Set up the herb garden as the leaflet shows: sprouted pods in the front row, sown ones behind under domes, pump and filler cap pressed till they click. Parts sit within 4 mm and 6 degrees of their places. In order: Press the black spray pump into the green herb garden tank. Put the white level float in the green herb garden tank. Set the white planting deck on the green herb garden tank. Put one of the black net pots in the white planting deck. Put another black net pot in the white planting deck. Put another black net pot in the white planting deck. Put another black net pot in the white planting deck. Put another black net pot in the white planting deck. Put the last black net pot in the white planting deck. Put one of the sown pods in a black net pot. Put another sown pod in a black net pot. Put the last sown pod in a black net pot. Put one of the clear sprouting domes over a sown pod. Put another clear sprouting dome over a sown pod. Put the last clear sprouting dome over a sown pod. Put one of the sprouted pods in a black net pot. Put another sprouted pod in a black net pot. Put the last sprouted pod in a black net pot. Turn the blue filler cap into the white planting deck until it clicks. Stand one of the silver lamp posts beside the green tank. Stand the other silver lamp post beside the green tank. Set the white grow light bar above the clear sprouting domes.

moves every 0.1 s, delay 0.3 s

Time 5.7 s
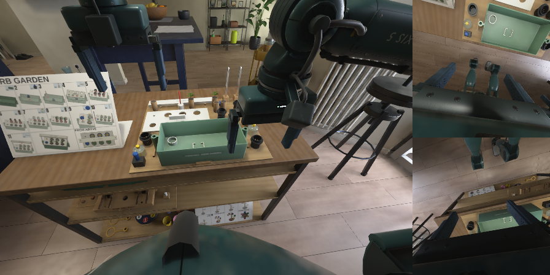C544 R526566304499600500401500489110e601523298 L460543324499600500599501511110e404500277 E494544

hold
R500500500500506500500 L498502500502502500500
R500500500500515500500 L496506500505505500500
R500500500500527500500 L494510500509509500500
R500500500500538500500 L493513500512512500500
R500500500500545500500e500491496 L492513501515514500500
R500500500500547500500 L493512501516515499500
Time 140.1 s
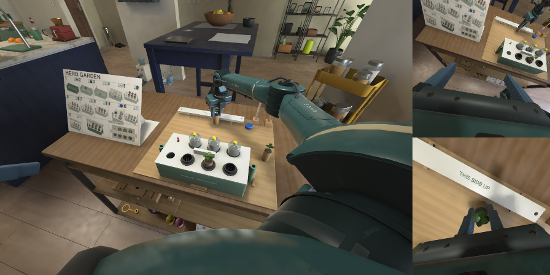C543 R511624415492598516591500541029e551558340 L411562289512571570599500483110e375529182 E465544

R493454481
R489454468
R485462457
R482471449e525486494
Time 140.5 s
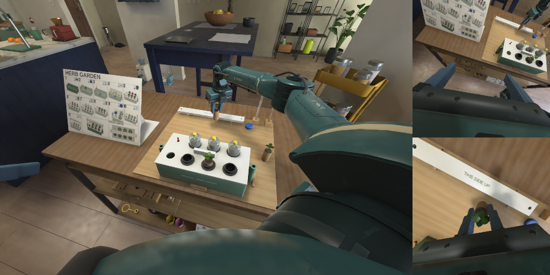C543 R510611411492598517591500541029e557553340 L411562289512571570599500483110e375529182 E465544

R480477445
R480480443
R479481443
R480481444
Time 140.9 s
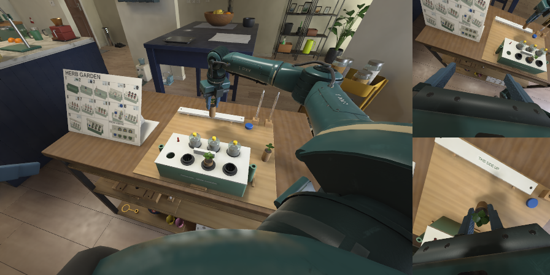C543 R503597392492598517591500541029e568547338 L411562289512571569599500483110e375529182 E465544

R479481444
R479481444
R478481443
R478484443
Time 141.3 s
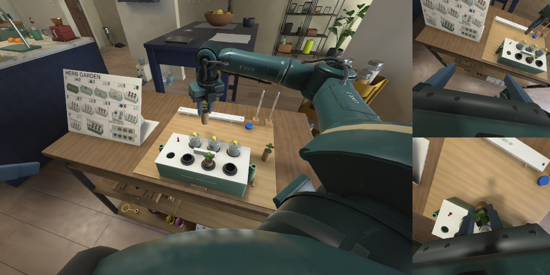C543 R495589368492598517591500541029e570545337 L411561289512571569599500483110e375529182 E465544

R479491445499500499500e480491506
R482510451e478498506
R485526461
R491529477
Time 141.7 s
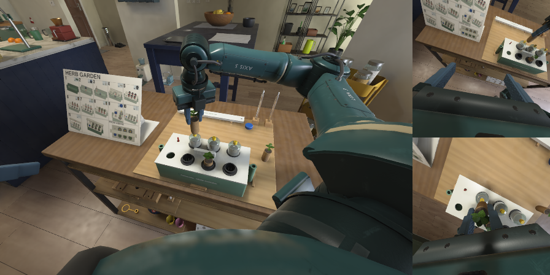C543 R486583345493598517591500541029e564542339 L411561289512571570599500483110e375529182 E465544

R496523490
R499513497
R500507499
hold
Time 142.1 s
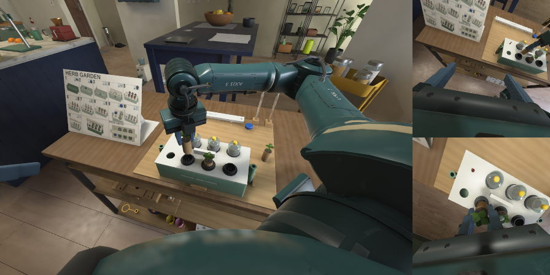C543 R482593334493598516591499541029e559546340 L411562289512571569599500483110e375529182 E465544

hold
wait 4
R499505501499500501500
R499511501499501502500
R499517500
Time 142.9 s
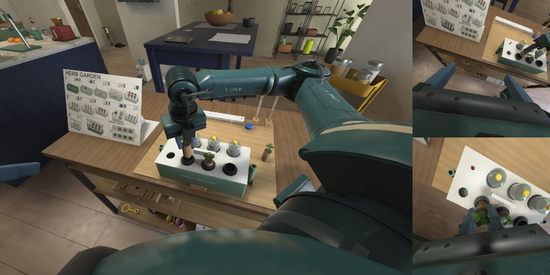C543 R482595334493598516591500541029e559547340 L411562289512571570599500483110e375529182 E465544

R500521499500500501500
R499523499
R500523500
R500518500
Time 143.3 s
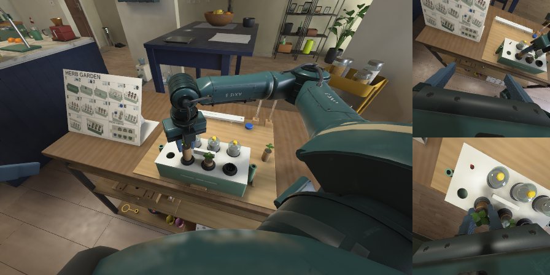C543 R481601334491598515592502540029e560550340 L411562289512571570599500483110e375529182 E465544

R500513500
R500507500
hold
hold
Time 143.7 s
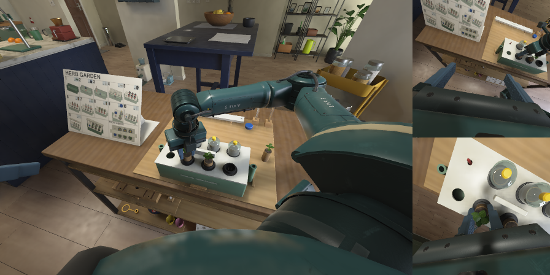C543 R481608334491598515592502540029e560553339 L411562289512571569599500483110e375529182 E465544

R500501500500500500510
R500501500500500500508
hold
hold
R500495500
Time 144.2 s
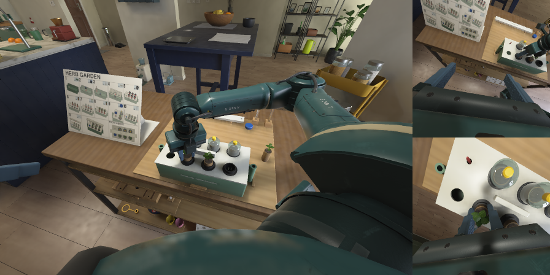C543 R481609334491598515592502540029e560553339 L411562289512571570599500483110e375529182 E465544

R500486500
R500471501
R501455501
R509447502499500499500e506476500
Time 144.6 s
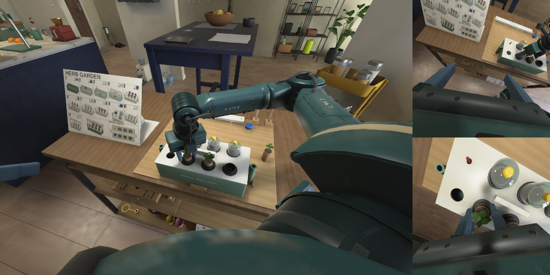C543 R481608334491598515592502540039e560553339 L411562289512571569599500483110e375529182 E465544

R523448504498500499500e519476495 Le500500500
R538465508497500498509e537484489
R551488511497500498500
R559506512496500498500
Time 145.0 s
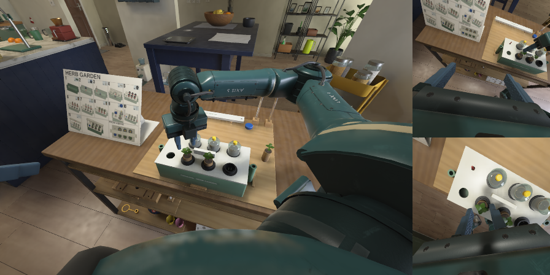C543 R483592335491598515592502540037e561546340 L411562289512571570599500483110e375529182 E465544

R561516512496500498500
R560519513496500498500
R559519512497500497500
R559519513497500497500
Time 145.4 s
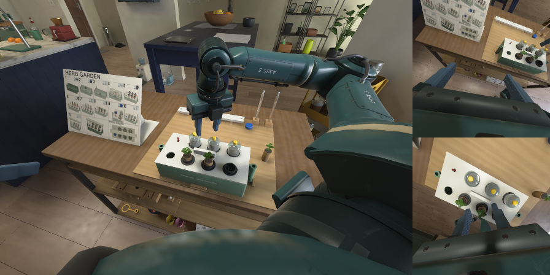C543 R505585339494599510592502540046e586544329 L411561289512571570599500483110e375529182 E465544

R560519513497500498500
R558519513497500498500
R558520512497500498500
R554526511497500498500
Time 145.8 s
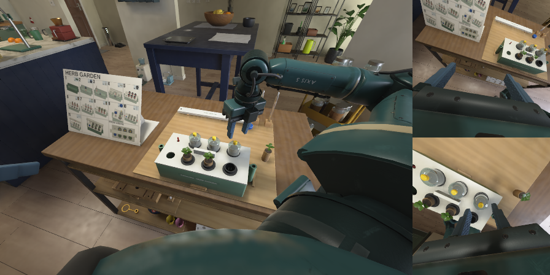C543 R530594345497600505591501540046e604544312 L411561289512571570599500483110e375529182 E465544

R548533510498500498500
R535534508
R519527504499500499500e503502496
R506517501
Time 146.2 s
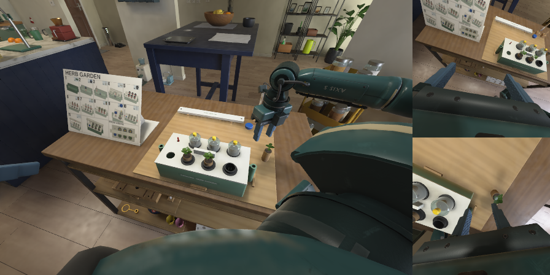C543 R553603350499600501592501540046e612542300 L411561289512571570599500483110e375529182 E465544

R501509501
R500504500
hold
hold
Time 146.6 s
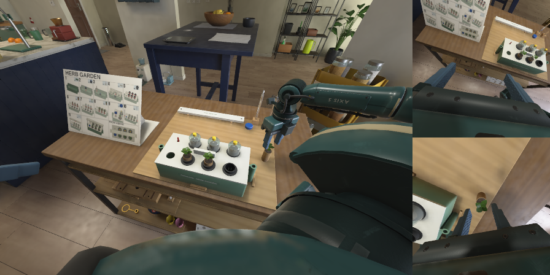C543 R561614351500600500591500540046e612543299 L411561289512571570599500483110e375529182 E465544

R500500500
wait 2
R500505500
R500510500501500501500
R500517500
R500520500501500501500
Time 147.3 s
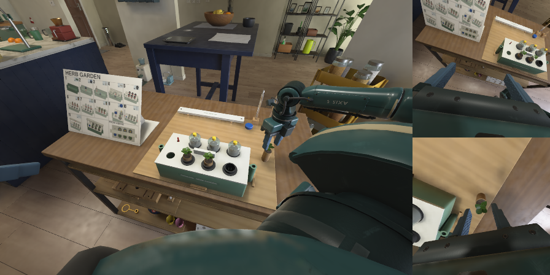C543 R561614351500600500591500540046e612543299 L411562289512571570599500483110e375529182 E465544

R500519500
R500513500500500500478
R500507500500500500500
hold
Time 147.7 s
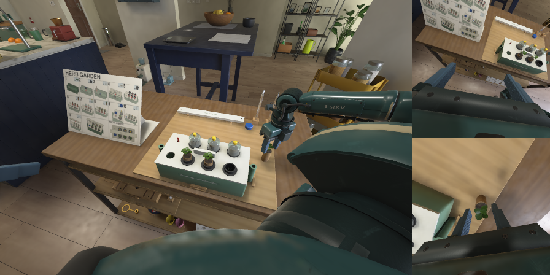C543 R561621351499600501591500541046e612543300 L411562289512571570599500483110e375529182 E465544

hold
R500498500
R499489500
R497478499
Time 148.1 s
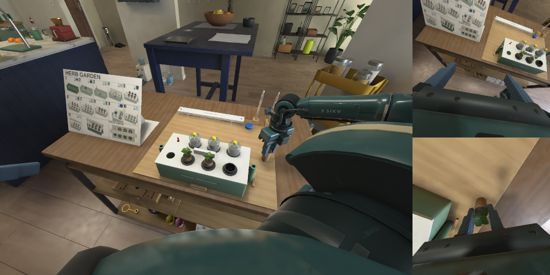C543 R561624351499600501591501540029e611543301 L411562289512571570599500483110e375529182 E465544

R489462493
R479452485
R466455477
R456466470
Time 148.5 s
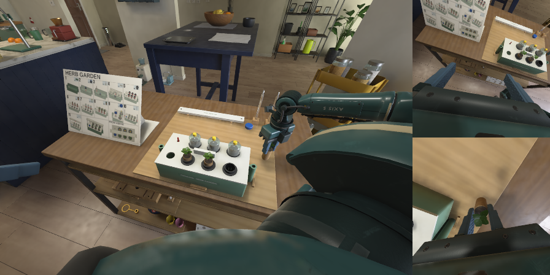C543 R560620351499600501591501541029e612542300 L411562289512571570599500483110e375529182 E465544

R448475466499500499500
R445480464
R445484464
R449488466499500500500
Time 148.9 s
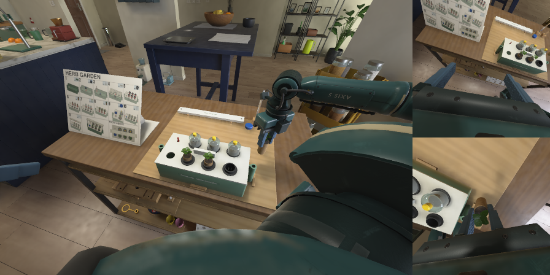C543 R545601341499600501591500540029e610543304 L411562289512571570599500483110e375529182 E465544

R462494475e470503533
R476500484e479501522
R488503492e489499511
R494502496
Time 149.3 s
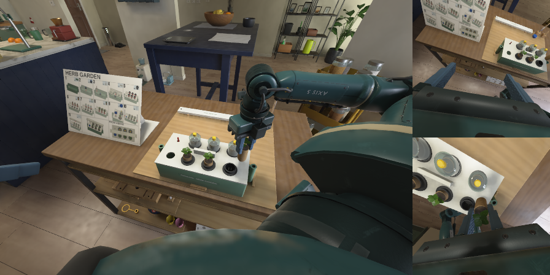C543 R523595326500600501591500540029e597546320 L411562289512571569599500483110e375528182 E465544

hold
hold
hold
hold
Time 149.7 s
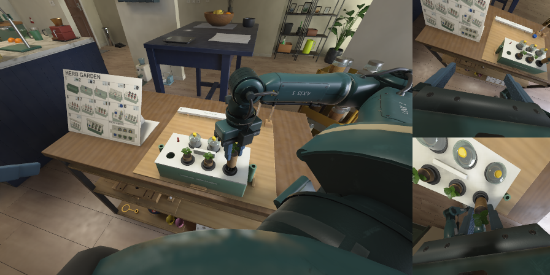C543 R518595323500600500592500540029e594545323 L411562289512571569599500483110e375529182 E465544

R500500500
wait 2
R500505499
R500510499500500501500
R500517499
R500521500
R500523500
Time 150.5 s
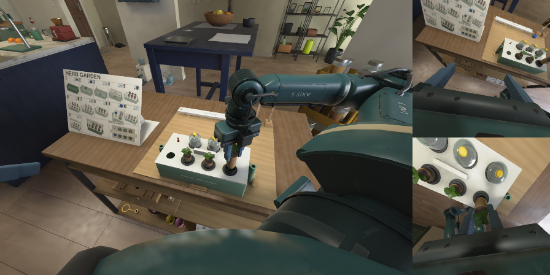C543 R518597323499600500591500540029e594546323 L411562289512571570599500483110e375529182 E465544

R499522500
R500518500
R500513500
R500507500
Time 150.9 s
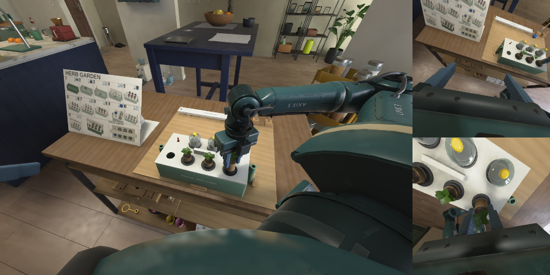C543 R518607323499600500591501540029e594548322 L411562289512571569599500483110e375529182 E465544

hold
hold
R500501500500500500511
hold
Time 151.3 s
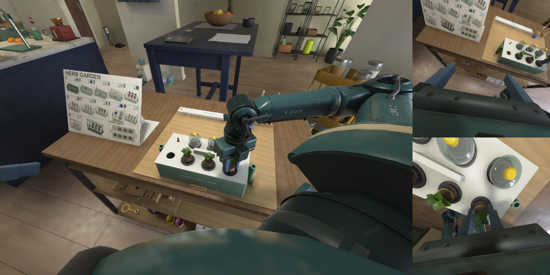C543 R518610323499600500592501540029e594549323 L411562289512571570599500483110e375529182 E465544

hold
R500500500
R500494500
R500485500
R500470501500498500500
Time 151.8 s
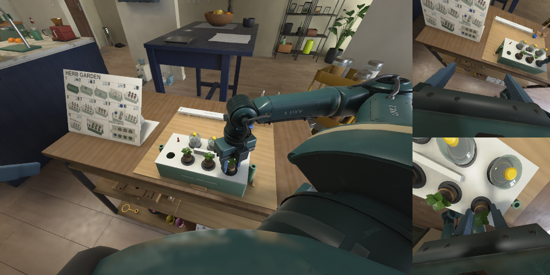C543 R518610323499600500592501540040e594549323 L411562289512571569599500483110e375529182 E465544

R500454501500496500500
R504448509500493500500
R511452523500489500500
R517469538499485499516
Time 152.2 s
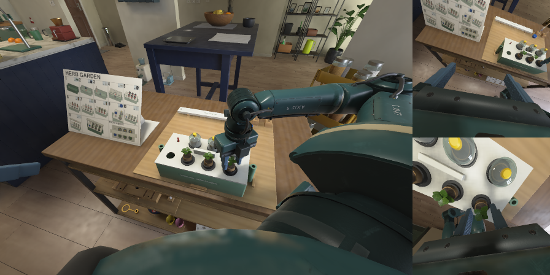C543 R518604323499600500591501541040e594547322 L411562289512571570599500483110e375529182 E465544

R522493549499482499500
R524512555500480499500
R525520556501478500500
R525523556501477500500
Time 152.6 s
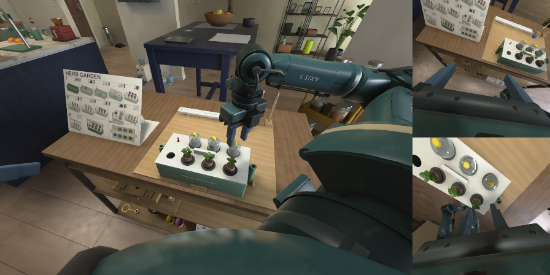C543 R523585334499600500582501557045e597544320 L411562289512571570599500483110e375529182 E465544

R525524556500477500500
R525524556501477500500
R525524556501478500500
R525524556501479499500e486502513 Le500500500
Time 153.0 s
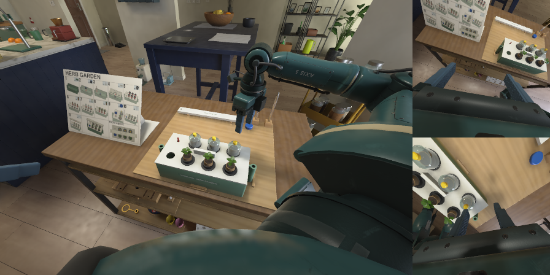C543 R533593357499600499561501579056e598546319 L411562289512571570599500483110e375529182 E465544

R525525555501480499500
R525524556501481500500
R525524555501483500500
R520520546501487499500
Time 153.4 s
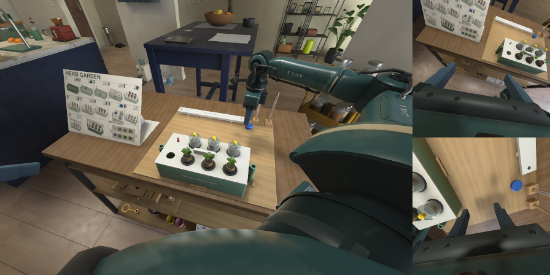C543 R542601377499600499537502593056e594547322 L411562289512571570599500483110e375529182 E465544

R514514532502492499500
R508508519502496499500
R505504510
R502503505
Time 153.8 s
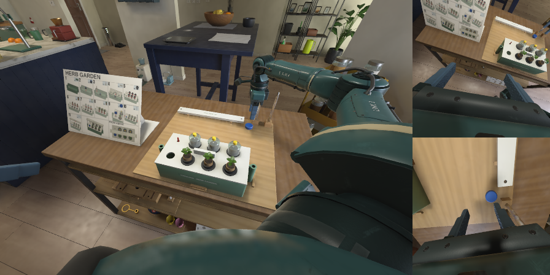C543 R552611400499600499513501599056e581550331 L411562289512571569599500483110e375529182 E465544

R500501502500500500500
hold
hold
R500500500
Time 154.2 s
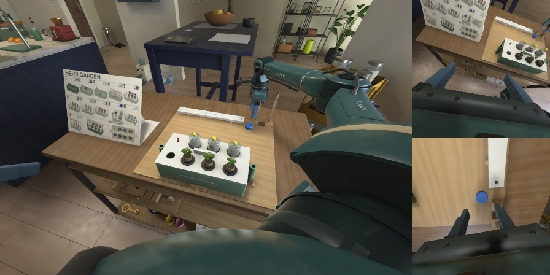C543 R554613403500600500511500599056e579551333 L411562289512571570599500483110e375529182 E465544

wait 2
R500506500
R500514500
R500524500
R500531501
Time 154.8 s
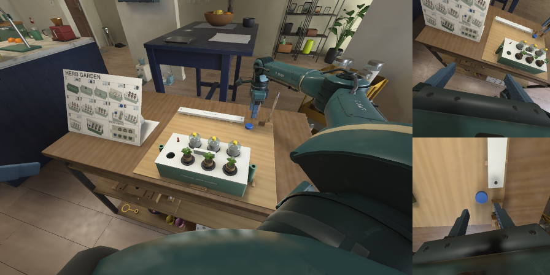C543 R554613404500600500511500599056e579551333 L411562289512571570599500483110e375529182 E465544

R501536500
R500535500501500501500
R500527500
R500518500500500500469
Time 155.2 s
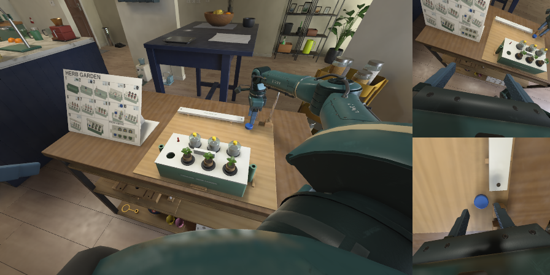C543 R554625404500600500511500599056e577555333 L411562289512571569599500483110e375529182 E465544

R500509500
hold
hold
hold
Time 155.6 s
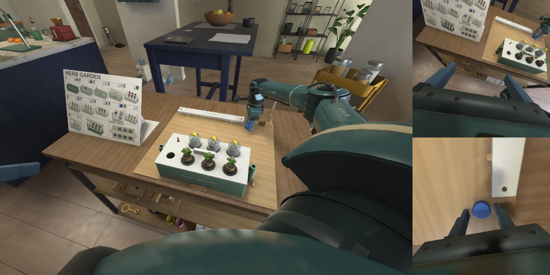C543 R554634404499600500511500599046e574559334 L411562289512571570599500483110e375529182 E465544

hold
R499498500
R498489499500501500500
R494479496500502500500
R481469485500505500500
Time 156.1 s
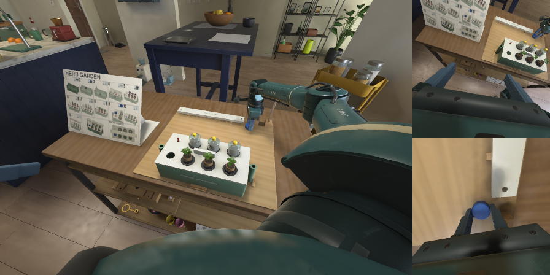C543 R554634404499600500511500599038e574559334 L411562289512571570599500483110e375529182 E465544

R466465474500508500500
R456467466500512500500
R451471463499514500500
R448475462499516500500e500490501
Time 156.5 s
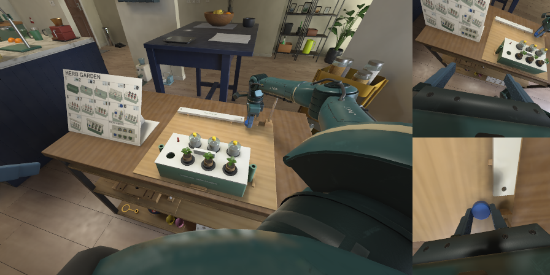C543 R549624400499600501516500599038e580554331 L411562289512571569599500483110e375529182 E465544

R449477462499517500500
R448476461499518500500
R448476461499519500500
R447476462500519500500
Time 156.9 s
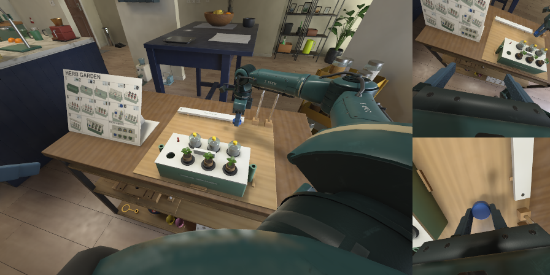C543 R529612385500600501536499593038e582550331 L411561289512571569599500483110e375529182 E465544

R448476462500519500500
R449476462499519500500
R449477462499519500500
R448477462500519500500
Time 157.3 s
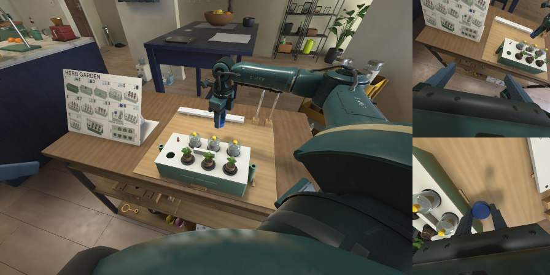C543 R507602369500600501559499581038e573548336 L411561289512571569599500483110e375529182 E465544

R448478462500518500500e457490511
R448486462500517500500
R450499463500515500500
R462524472500513500500
